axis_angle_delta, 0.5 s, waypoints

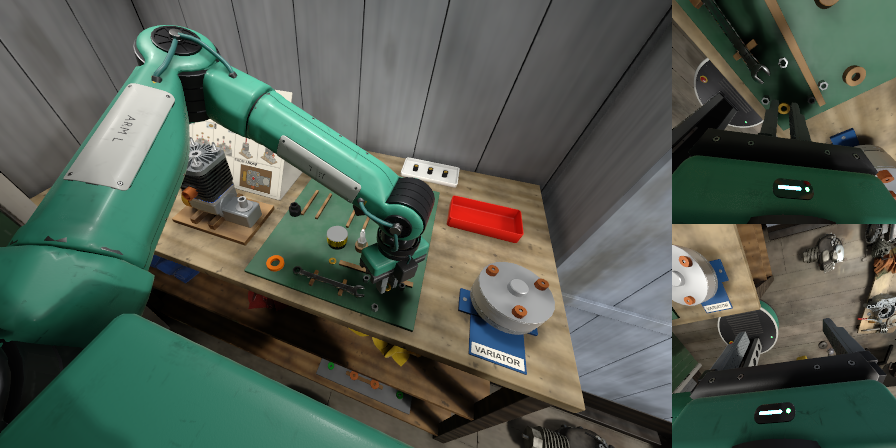R 397 -425 253, 0 0 -100, 0 -100 0, 110. L 434 40 69, 0 0 -100, 75 -66 0, 17. Base. Head 22 46. Camera 129 27 548, 64 26 -73, 37 -93 0

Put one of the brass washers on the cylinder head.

right position: 0.0 0.1 0.0; rotation: -0.86 -0.49 0.12 0.1
left position: 4.1 16.4 9.4; rotation: -0.19 0.12 0.98 0.5; gripper: 1.1
base: 0.0 0.0 0.0
head: -0.1 0.0
